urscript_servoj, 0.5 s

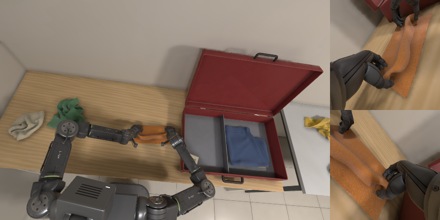R joints 28 58 -43 106 43 -50 27, 526 -274 815, 5 2 -100, 96 26 6, 41, tips 12 13 104, 17 66 105, 4 66 105, -10 66 102, -23 68 92. L joints 85 12 -117 95 36 -47 82, 507 -75 814, 5 -2 -100, -85 52 -5, 40, tips 12 -13 105, 18 -66 106, 3 -66 106, -11 -66 102, -23 -68 92. Torso joints 703. Base. Camera 125 -152 1965, 45 -7 -89, 7 -99 12
servoj([0.4845, 1.0115, -0.7532, 1.8429, 0.7540, -0.8790, 0.4626]) # right
rq_move(126) # right
set_thumb([0.012, 0.013, 0.104]) # right
set_index([0.017, 0.066, 0.105]) # right
set_middle([0.004, 0.066, 0.105]) # right
set_ring([-0.010, 0.066, 0.102]) # right
set_little([-0.023, 0.068, 0.092]) # right
servoj([1.4847, 0.2019, -2.0406, 1.6503, 0.6302, -0.8223, 1.4344]) # left
rq_move(128) # left
set_thumb([0.012, -0.013, 0.105]) # left
set_index([0.018, -0.066, 0.106]) # left
set_middle([0.003, -0.066, 0.106]) # left
set_ring([-0.011, -0.066, 0.102]) # left
set_little([-0.023, -0.068, 0.092]) # left
set_torso([0.703])
set_base([0.000, 0.000, 0.0000])

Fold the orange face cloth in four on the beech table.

servoj([0.5075, 1.0522, -0.7300, 1.9114, 0.7929, -0.9358, 0.4802]) # right
rq_move(97) # right
set_thumb([0.012, 0.008, 0.105]) # right
set_index([0.017, 0.070, 0.105]) # right
set_middle([0.004, 0.071, 0.105]) # right
set_ring([-0.010, 0.071, 0.102]) # right
set_little([-0.023, 0.072, 0.092]) # right
servoj([1.5586, 0.2148, -2.0353, 1.7183, 0.6879, -0.8495, 1.4399]) # left
rq_move(97) # left
set_thumb([0.012, -0.008, 0.105]) # left
set_index([0.018, -0.071, 0.105]) # left
set_middle([0.003, -0.071, 0.106]) # left
set_ring([-0.011, -0.071, 0.102]) # left
set_little([-0.023, -0.073, 0.092]) # left
set_torso([0.701])
set_base([0.000, 0.000, -0.0001])
